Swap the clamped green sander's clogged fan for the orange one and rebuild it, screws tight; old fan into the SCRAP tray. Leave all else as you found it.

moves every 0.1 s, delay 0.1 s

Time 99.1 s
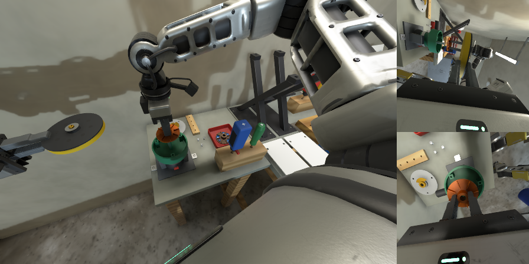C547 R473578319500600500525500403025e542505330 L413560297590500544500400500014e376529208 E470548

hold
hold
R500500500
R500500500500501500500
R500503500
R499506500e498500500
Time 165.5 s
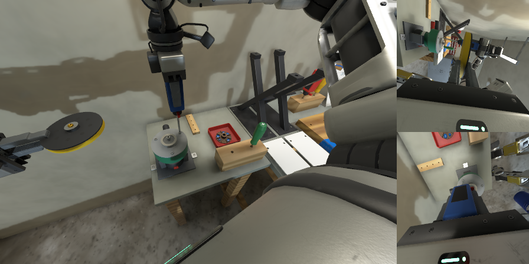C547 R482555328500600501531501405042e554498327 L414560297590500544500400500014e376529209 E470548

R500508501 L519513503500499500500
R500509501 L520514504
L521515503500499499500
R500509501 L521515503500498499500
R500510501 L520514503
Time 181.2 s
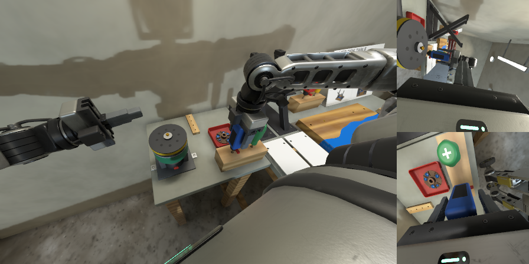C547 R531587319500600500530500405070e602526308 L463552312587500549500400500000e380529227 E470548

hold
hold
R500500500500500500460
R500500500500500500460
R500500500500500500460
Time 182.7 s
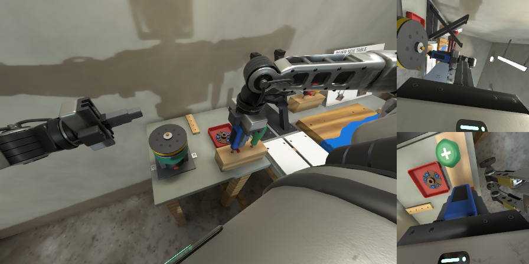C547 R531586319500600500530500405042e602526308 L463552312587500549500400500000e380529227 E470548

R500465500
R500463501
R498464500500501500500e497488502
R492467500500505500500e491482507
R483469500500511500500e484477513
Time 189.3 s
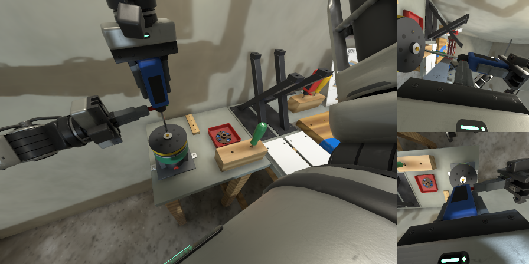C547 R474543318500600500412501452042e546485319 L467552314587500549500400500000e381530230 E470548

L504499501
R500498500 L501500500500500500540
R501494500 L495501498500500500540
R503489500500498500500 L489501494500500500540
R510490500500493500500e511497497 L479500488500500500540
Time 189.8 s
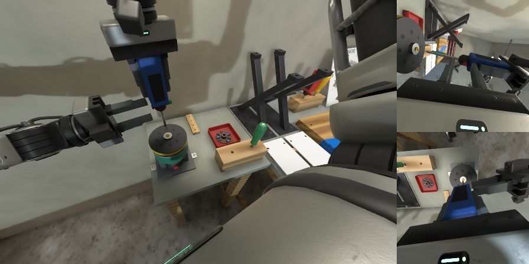C547 R474541317500600500413500451042e546485319 L467552314587500549500400500047e381531230 E470548

R520495500500486500500 L471500484500500500540
R534506500500477500500 L467499482500500500514
R546517501500469500500 L469500483e494489475
R553523502500464500500 L478500488e496492482
R554523502500463500500 L487499493
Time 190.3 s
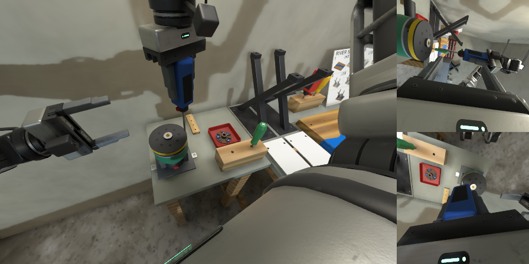C547 R491545318499600500440500420042e561489320 L451552305587500549500400500090e377526217 E470548

R554523501500463499500 L493500496
R554523501500463499500
R553523501500463499500
R551523501500464499500
R540525500500472499500
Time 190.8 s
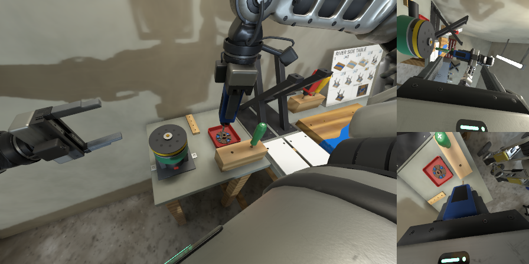C547 R521559319499600500507500400042e590510316 L448552304587500549500400500090e377526214 E470548

R527526500500481499500
R514522500500490499500
R505515500500496500500
R501507501
hold
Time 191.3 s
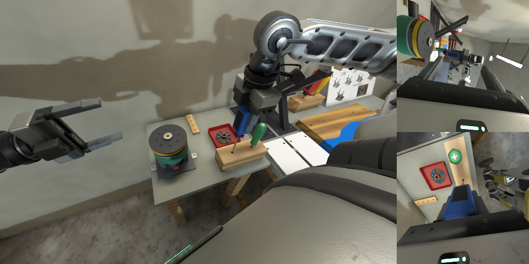C547 R531570319500600500532500405042e602523308 L449552304587500549500400500090e377526214 E470548

R500499500
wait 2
R499503500
R499507499
R500509499
R500511500
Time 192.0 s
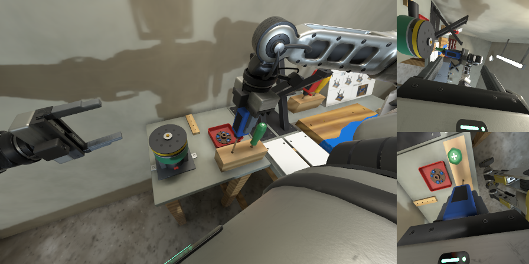C547 R531572319500600500531501405042e602523308 L449552304587500549500400500090e377526214 E470548

R500517500
R500523500
R500525499
R500523500
R500516500
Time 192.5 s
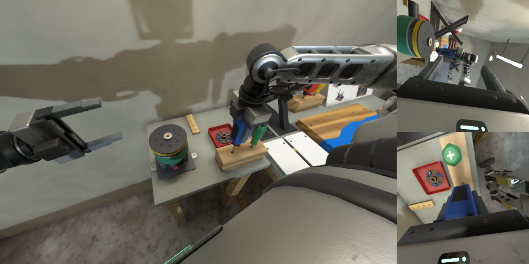C547 R531583319500600500531500405042e602526308 L449552304587500549500400500090e377526214 E470548

R500509500
R500504500
hold
hold
R500499500500500499528
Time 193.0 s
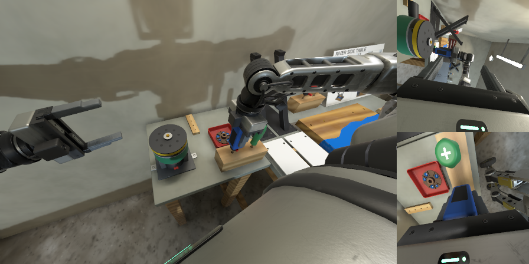C547 R531588319499600500531500405042e602527308 L449552304587500549500400500090e377526214 E470548

hold
hold
hold
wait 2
R500493500
R500483500
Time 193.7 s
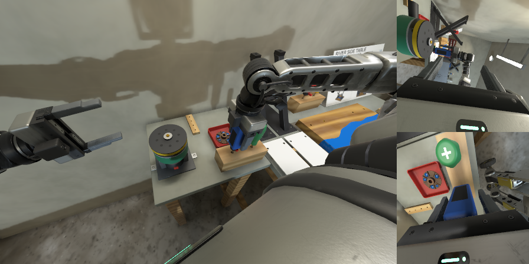C547 R531588319500600500531500405070e602526308 L449552304587500549500400500090e377526214 E470548

R500469500
R500457499
R500455498e500487499
R499461494499500500520
R495473483
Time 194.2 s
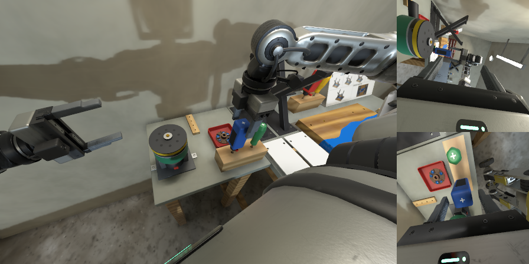C547 R531570319500600501531501405070e602522308 L449552304587500549500400500090e377526214 E470548

R492486473
R493493475
R495497482
R497499490
hold
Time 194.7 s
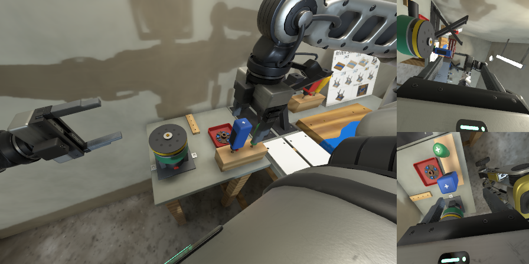C547 R528561308500600500531500405090e599517310 L449552304587500549500400500090e377526214 E470548

hold
hold
hold
hold
hold
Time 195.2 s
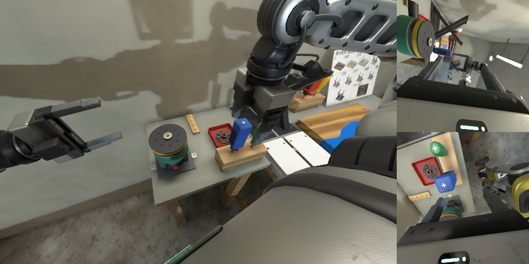C547 R528561307500600500531500405090e599517310 L449552304587500549500400500090e377526214 E470548

hold
hold
hold
hold
hold
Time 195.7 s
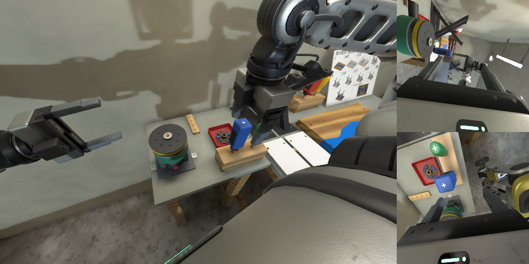C547 R528561307500600500531500405090e599517310 L449552304587500549500400500090e377526214 E470548

done
